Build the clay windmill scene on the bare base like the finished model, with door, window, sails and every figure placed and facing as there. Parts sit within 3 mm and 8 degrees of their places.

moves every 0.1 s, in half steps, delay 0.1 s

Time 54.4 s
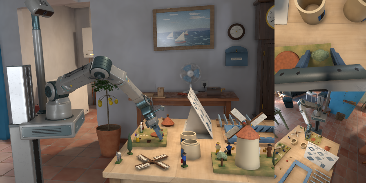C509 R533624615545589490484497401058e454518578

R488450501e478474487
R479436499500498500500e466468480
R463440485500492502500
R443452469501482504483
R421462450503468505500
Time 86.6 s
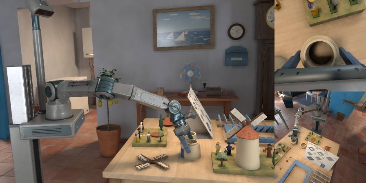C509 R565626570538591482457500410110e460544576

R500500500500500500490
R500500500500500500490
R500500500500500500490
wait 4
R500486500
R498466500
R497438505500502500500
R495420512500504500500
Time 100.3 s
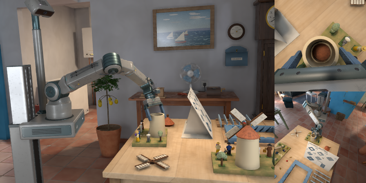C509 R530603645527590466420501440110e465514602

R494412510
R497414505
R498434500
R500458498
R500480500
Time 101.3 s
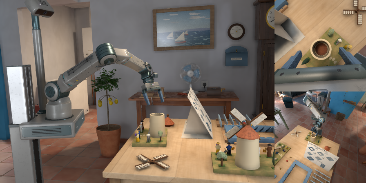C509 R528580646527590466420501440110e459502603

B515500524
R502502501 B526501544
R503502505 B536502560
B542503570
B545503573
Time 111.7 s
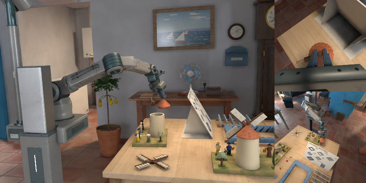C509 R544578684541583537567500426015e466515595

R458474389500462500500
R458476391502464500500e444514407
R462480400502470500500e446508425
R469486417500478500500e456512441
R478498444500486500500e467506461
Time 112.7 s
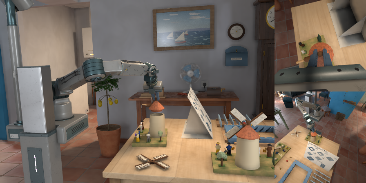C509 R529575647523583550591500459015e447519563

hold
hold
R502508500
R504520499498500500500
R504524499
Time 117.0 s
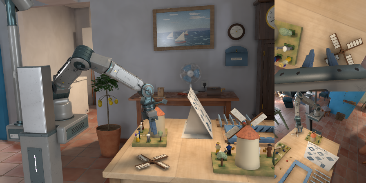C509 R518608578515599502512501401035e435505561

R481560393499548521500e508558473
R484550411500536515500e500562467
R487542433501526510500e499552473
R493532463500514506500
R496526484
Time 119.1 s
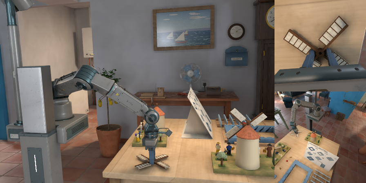C509 R512635553500600499475500403035e439528553

hold
hold
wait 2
R500486500
R500468502
R500442506497496497500
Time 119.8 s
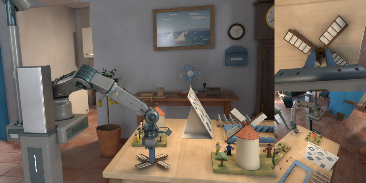C509 R512633553500600499475500403027e439527553

R499420513492490494500
R495398520483482492500e469420514
R494384526479476489500e459412519
R495378528476472486500e456400532
R495376530473470482500e455396544
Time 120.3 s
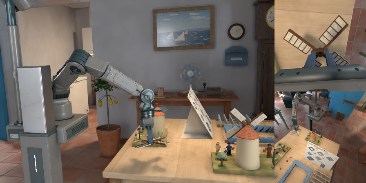C509 R511608558509599487489488401027e432510556

R497378536470468481500
R494382543468466481500
R490394558468464481500
R484408576468464479500
R479432596467464477500
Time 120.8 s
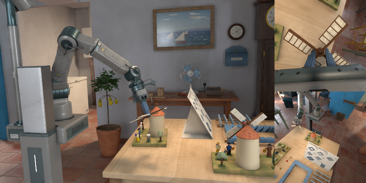C509 R510578571533588466514460409027e419482572

R478456611466462478500
R482474618466462478500
R492484622466460478500
R509486624468462479500
R523484624470464479500
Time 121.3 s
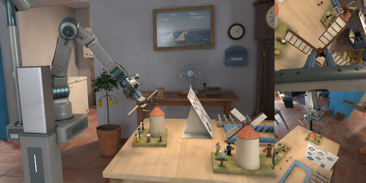C509 R507568602563566459531430436027e415468593

R524486626470466479500e570520532
R516490630472468480500e574524541
R502496630475468482500e575528545
R493502626475470482500e580534554
R483516622475472484500e588546564
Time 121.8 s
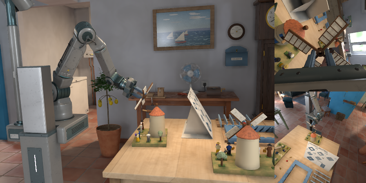C509 R511565636584542467531411466027e433473603

R479534615478474485500e592560572
R484550584482480486500e588568562
R490556552487484489500e572568550
R498550523492488494500
R500538506495492495500
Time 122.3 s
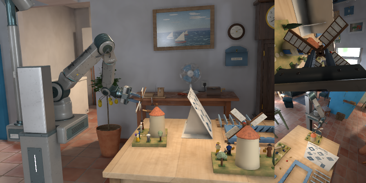C509 R507576659594527478525404487027e455489619

R495532495495494497500
R486530487495494497500
R468528473493494496500
R456526464493492496500
R465524470495494495500
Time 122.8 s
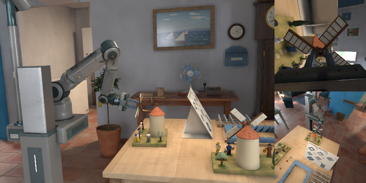C509 R503584655596522483522403494027e462497620

R486520479497496497500
R509514487e504508501
R521508493
R516504498
hold
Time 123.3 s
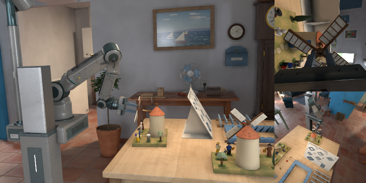C509 R502588651597520485520402497027e465501620

R502500500
hold
hold
R504500499
R509500496
R513500495500502500500
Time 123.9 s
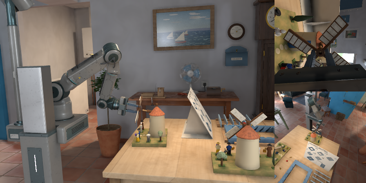C509 R503589651597520485520402497027e464501619

R514500497
R512502499
R512502497
R514502497
R518504498
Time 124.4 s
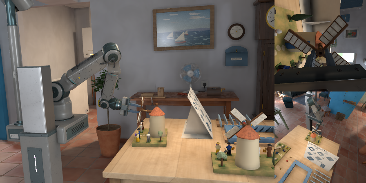C509 R507589650597520484520402497027e464501618

R520504499
R522504498e504510483
R520504497e506514474
R517504496e506514476
R512502499e503508487
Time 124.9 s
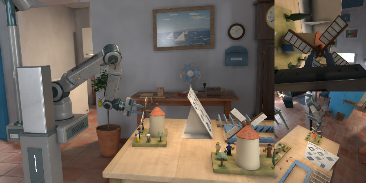C509 R512590649597520484520402497027e465503614

hold
hold
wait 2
R502500500
hold
hold
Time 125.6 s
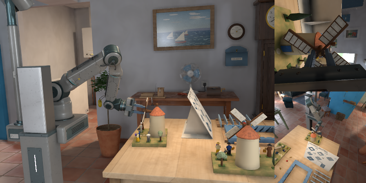C509 R513590649597520484520402497027e465504612

hold
R500500500502500500510
R500500500502500500508
R500500500500500500500
hold
hold
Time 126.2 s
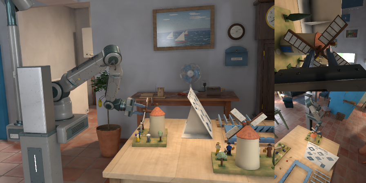C509 R513590649597520484520402496035e465504612

hold
R492498500
R484496502
R472494505
R463492507
R464496513504504501500
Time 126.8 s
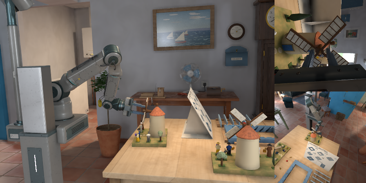C509 R510590649597520484520402496035e465504613

R474498521511508503500
R498488525518514508500
R517470525523518511500
R518444514532526513500e463446474
R509424502541532516500
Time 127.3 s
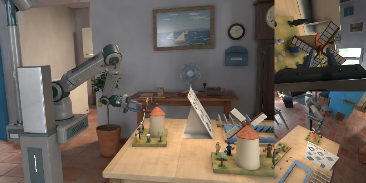C509 R507586654594527478524404482035e465503613

R499416490550538518500
R492416484555540521500
R488424485555540521500
R489430488555542521500
R497432495557542523500
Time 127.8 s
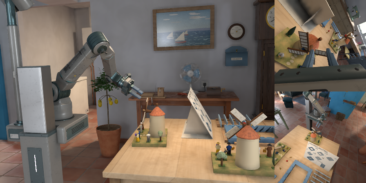C509 R506566652577555468524428435035e447486599

R506432500557542523500e472504445
R512428505555542523500e486514454
R517424508553542522500e495516464
R519424510550538520500
R517428510543532516500
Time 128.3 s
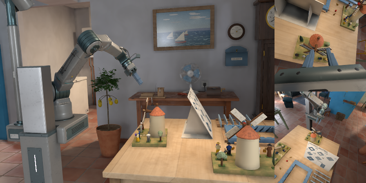C509 R507546652553582479501475403035e440486586

R514444507530522511500
R510462506518514508500
R505480503509506504500
hold
hold
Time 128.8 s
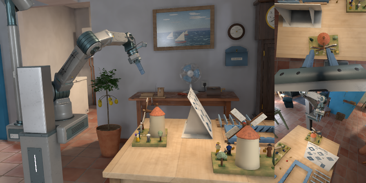C509 R510533654542591493484500401035e440487584

hold
B500500497
B500500488
B500500473
R501500498 B500500457
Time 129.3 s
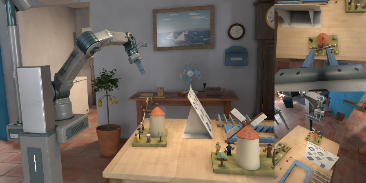C509 R511533651542591492482500402035e439487583

B500500445
R501500498500502500500 B500500437
B500500430
B500500425
R500500498 B500500422
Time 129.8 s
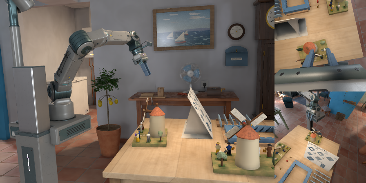C509 R517533621539591483461500408035e432487572

B500500423
B500500427
B500500433
B500500442
R500500502 B500500453
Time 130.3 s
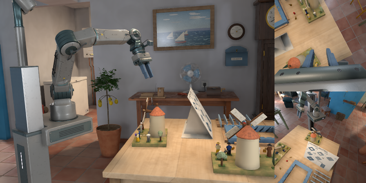C509 R514534585533591473438500422035e419487559

B500500466
B500500480
R499500502 B501500491
R499500504500498500500 B507500491
B515500480
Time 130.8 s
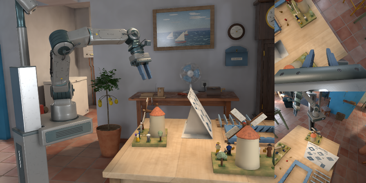C509 R511534573530591471431500428035e413487555

R502500501500500500500 B525499464
B534499450
R501500498 B542498440
B548497433
B552496426
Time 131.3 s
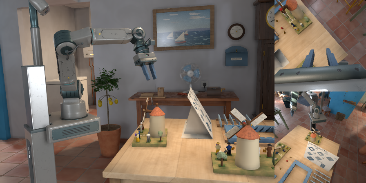C509 R516533563526591466421500439035e416487560

B554496423
R500500498 B554496423
B553496425
B550496429
B546497436
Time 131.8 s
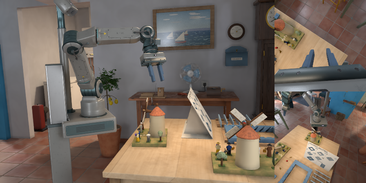C509 R520533542515591460407500464035e423487568

R500500500 B539497446
Re503506495 B532498457
R498500500 B523499470
B513499484
R501498504
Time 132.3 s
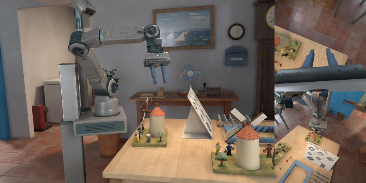C509 R521534530508591459402500480035e430488571

R499498502
hold
hold
hold
hold
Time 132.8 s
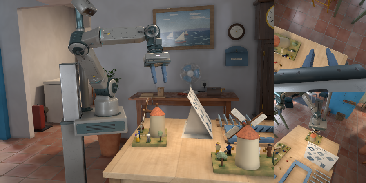C509 R521534530508591458402500481035e430488571

R512508505500498500497 B500500500
R526520512500494500500
R547536521500490500500
R566552531500486500500e546516476
R584564539502480500500e562524468
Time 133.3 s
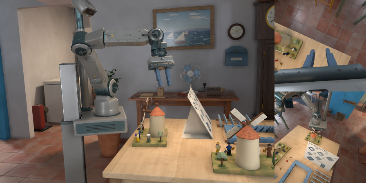C509 R528539533510591459403500476032e434489570

R596572544502476500500e572530465
R599576547502474500500e578536466
R599578549502472500500e581540469
R599576547500470500500e584544473
R598576545500468500500e585548477
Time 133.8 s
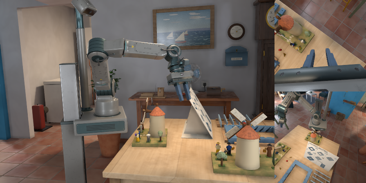C509 R554559544519591464411500454032e453497561

R599576547502468500500e586554480
R599576547502468500500e587558486
R598574545502466500500
R601574547502466500500
R599574547500466500500
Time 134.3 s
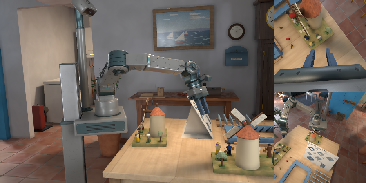C509 R580579556528592472429500430032e477511557

R599576547500468500500e590546521
R598576545500468500500e591536533
R598576545502470500500e591530543
R598576545502470500500e593532551
R598574543500472500500e593540557
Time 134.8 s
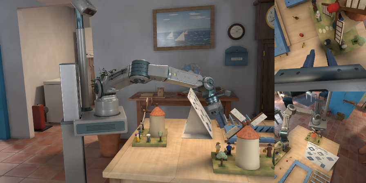C509 R607600568533593482452500412032e501523563

R598574543500474500500e589556560
R595572542500476500500e585566565
R583564535500482498500e574564564
R567552528500486498500e555560556
R541540516e532546537
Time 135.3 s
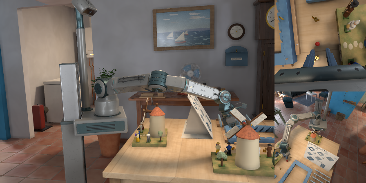C509 R631619579536593489472500404032e525538579

R521530503e518528522
R508514498500500498500e506512507
hold
hold
hold
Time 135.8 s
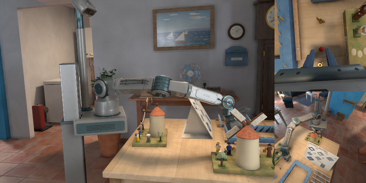C509 R635624580536593490474500403032e530546585

hold
R501510496
R502522493e506508509
R504538493502500501500e514506523
R507544496e521506534
R507538496500500500500e518510529
